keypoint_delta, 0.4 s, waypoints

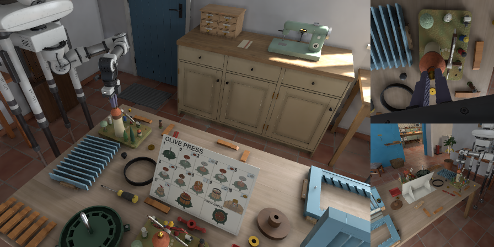R -358 739 1028, -1 100 0, 21 1 98, 11. Base. Camera 972, 1 64 77, 100 -2 0

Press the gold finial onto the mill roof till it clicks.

R500498500497500485503500515 B500500500
